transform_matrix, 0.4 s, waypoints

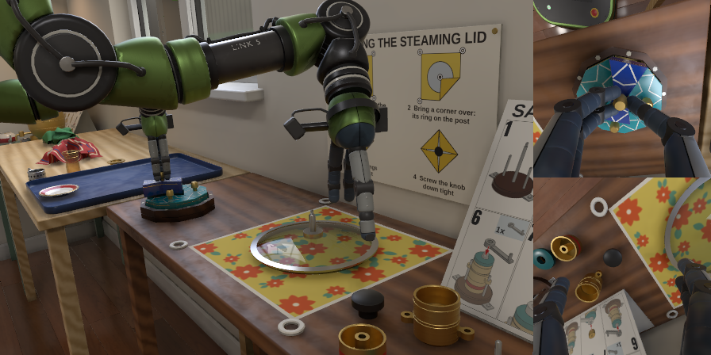R 598 -220 147, 0 0 -100, 18 98 0, 126, tips 0 -75 146, 12 74 147, -12 74 147. L 364 345 94, 1 -4 -100, -2 100 -4, 6, tips 0 13 144, 12 -10 146, -12 -10 146. Base. Camera 348 -803 368, 22 94 -26, 97 -24 -7
right matrix: -0.984 0.180 -0.002 0.598 0.180 0.984 0.003 -0.220 0.002 0.002 -1.000 0.147; gripper: 0.126; thumb: 0.000 -0.075 0.146; index: 0.012 0.074 0.147; middle: -0.012 0.074 0.147
left matrix: -1.000 -0.020 0.006 0.364 -0.020 0.999 -0.039 0.345 -0.006 -0.039 -0.999 0.094; gripper: 0.006; thumb: 0.000 0.013 0.144; index: 0.012 -0.010 0.146; middle: -0.012 -0.010 0.146
base: 0.000 0.000 0.000

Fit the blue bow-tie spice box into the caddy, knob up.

left matrix: -1.000 -0.022 0.007 0.365 -0.022 0.999 -0.037 0.346 -0.006 -0.037 -0.999 0.085; gripper: 0.000; thumb: 0.000 0.001 0.140; index: 0.012 0.002 0.141; middle: -0.012 0.000 0.143
base: 0.000 0.000 -0.001
